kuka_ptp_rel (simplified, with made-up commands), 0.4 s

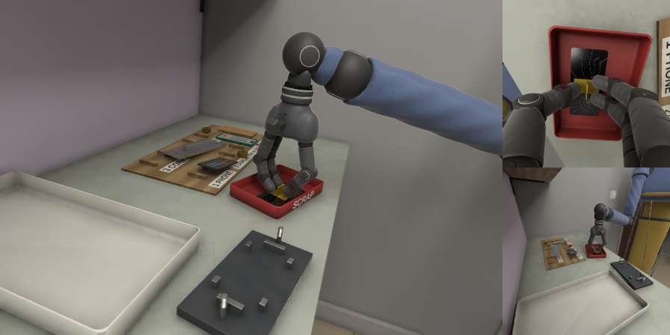R joints 13 -1 7 95 -7 -107 47, 743 -281 31, 1 0 -100, 69 -72 0, 15, tips 0 -19 176, 15 18 177, -15 18 178. Torso joints 930. Base. Camera 919 308 318, -16 -91 -39, -99 13 11

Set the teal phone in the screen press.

PTP_REL {A1 0.07, A2 -0.01, A3 0.03, A4 0.19, A5 0.02, A6 -0.25, A7 -0.05}
GRIP(18.7)
SET_index({index_x 0.0, index_y 1.2, index_z 0.0})
